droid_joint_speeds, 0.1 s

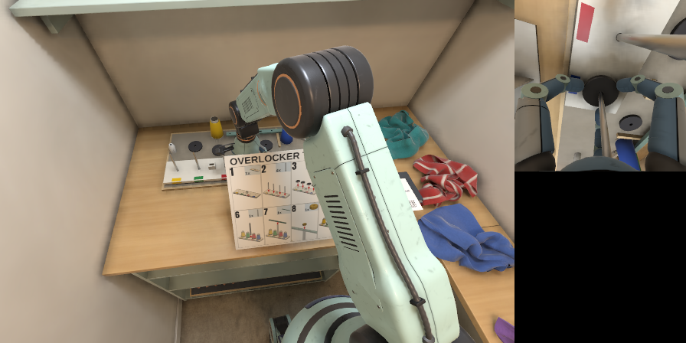R joints -17 47 86 -2 39 33, 558 175 41, 6 2 -100, 97 -25 5, 52, tips 0 -34 137, 30 17 137, -29 17 135. Torso joints 315. Base. Camera 42 201 707, 58 -7 -81, -12 -99 0

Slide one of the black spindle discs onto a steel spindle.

[-0.01, -0.22, 0.01, 0.01, 0.21, 0.00, 0.62, 0.000, 0.001, -0.010, 0.000, 0.000, 0.000, 0.000, 0.000, 0.000, 0.000, 0.000, 0.000, 0.00]
